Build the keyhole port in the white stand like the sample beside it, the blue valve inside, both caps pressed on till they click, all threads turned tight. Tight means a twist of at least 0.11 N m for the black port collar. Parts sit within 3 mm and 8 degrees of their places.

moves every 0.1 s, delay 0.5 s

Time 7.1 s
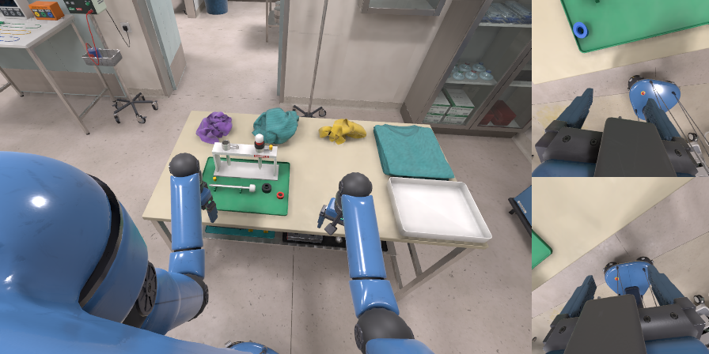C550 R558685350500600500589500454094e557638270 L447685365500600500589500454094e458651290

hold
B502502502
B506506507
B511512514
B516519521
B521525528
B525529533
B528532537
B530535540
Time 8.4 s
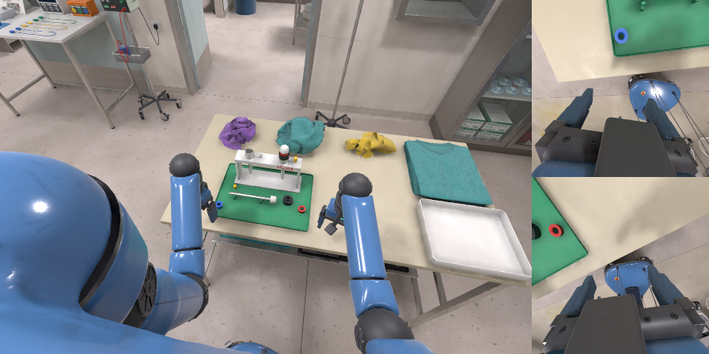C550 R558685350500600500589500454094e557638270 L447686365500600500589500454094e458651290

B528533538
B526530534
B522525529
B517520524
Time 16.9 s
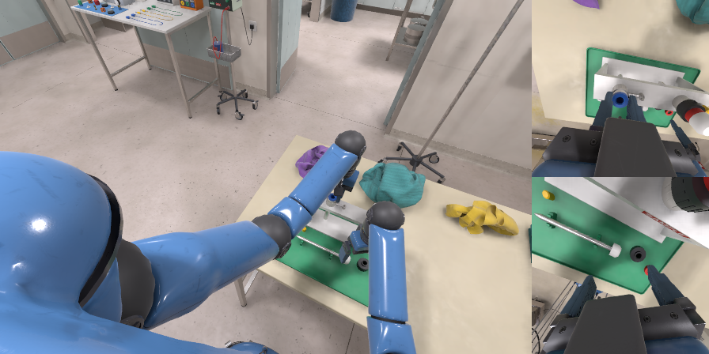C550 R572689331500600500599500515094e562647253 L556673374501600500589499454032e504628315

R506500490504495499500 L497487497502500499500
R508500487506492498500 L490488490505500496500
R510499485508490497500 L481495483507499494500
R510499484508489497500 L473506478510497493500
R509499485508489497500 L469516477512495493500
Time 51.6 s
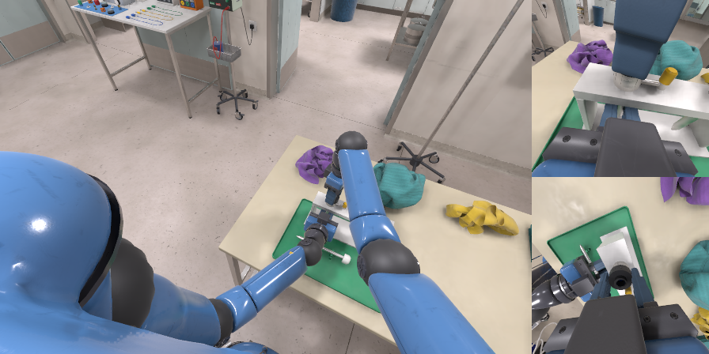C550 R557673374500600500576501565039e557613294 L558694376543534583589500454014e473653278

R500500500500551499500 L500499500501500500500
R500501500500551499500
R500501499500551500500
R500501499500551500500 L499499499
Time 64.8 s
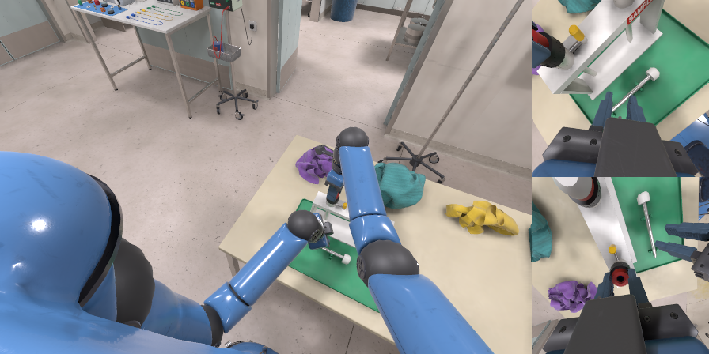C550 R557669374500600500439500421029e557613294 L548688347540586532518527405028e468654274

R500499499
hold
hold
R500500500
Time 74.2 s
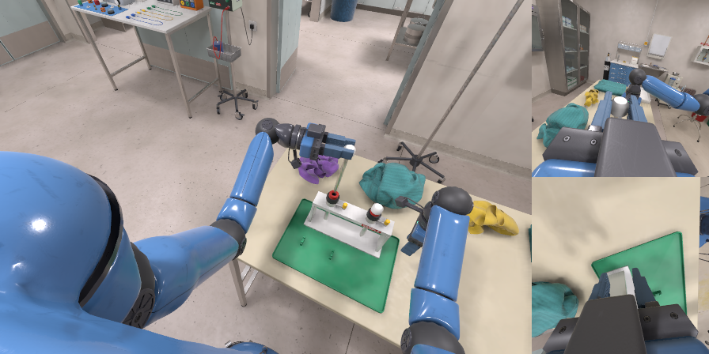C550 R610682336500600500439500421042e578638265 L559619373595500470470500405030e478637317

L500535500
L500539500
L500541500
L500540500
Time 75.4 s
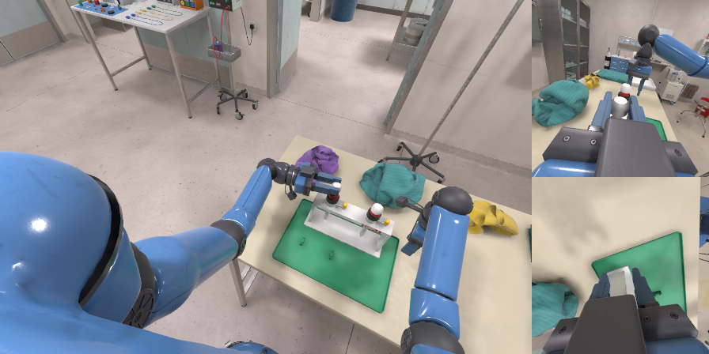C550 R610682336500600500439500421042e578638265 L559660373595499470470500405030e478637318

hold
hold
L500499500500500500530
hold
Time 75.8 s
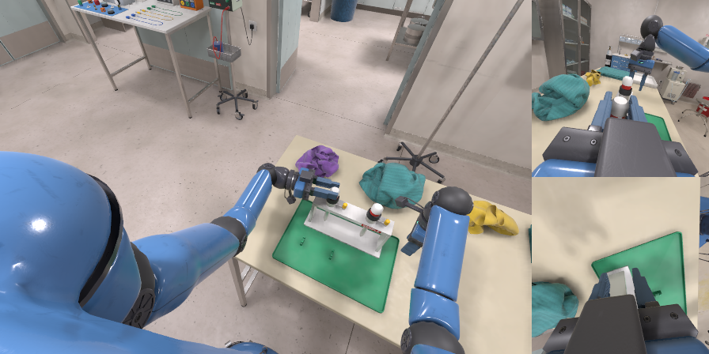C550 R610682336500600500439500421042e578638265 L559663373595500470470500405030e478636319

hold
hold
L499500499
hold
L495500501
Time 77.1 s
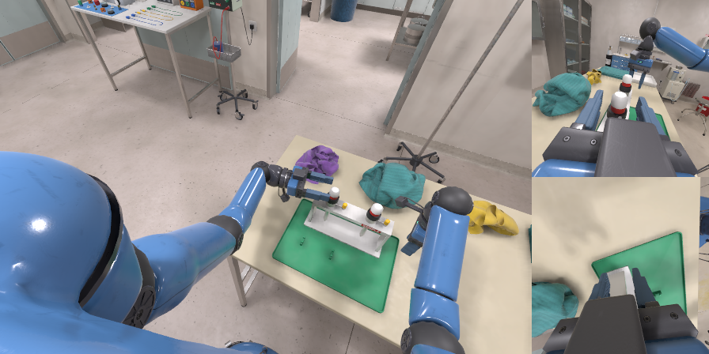C550 R610682336500600500439500421042e578638265 L550662376596500470470500404060e475636320

hold
hold
hold
hold
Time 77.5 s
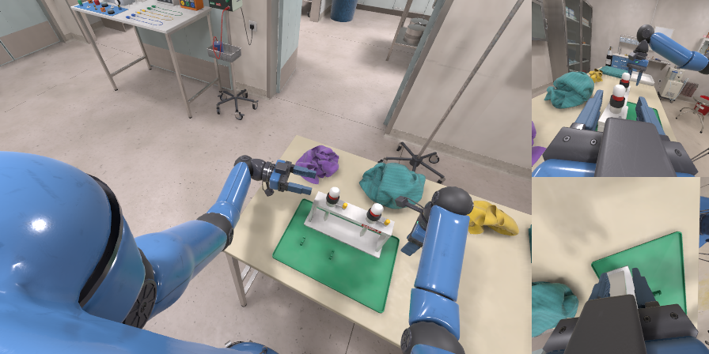C550 R610682336500600500439500421042e578638265 L538660380596500470470500404060e470636322

hold
hold
hold
hold
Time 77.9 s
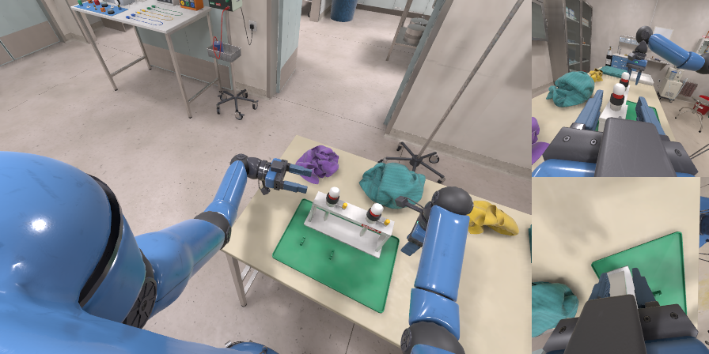C550 R610682336500600500439500421042e578638265 L536660380595500470470500405060e469636322

hold
hold
hold
hold
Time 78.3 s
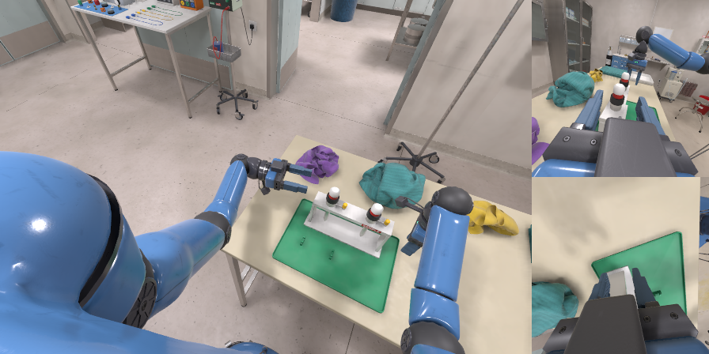C550 R610682336500600500439500421042e578638265 L536660380595500470470500405060e469636322

hold
hold
hold
hold
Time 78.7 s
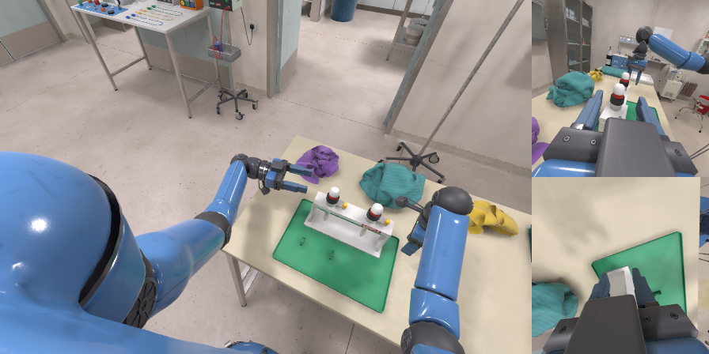C550 R610682336500600500439500421042e578638265 L536660380595500470470500405060e469636322

done
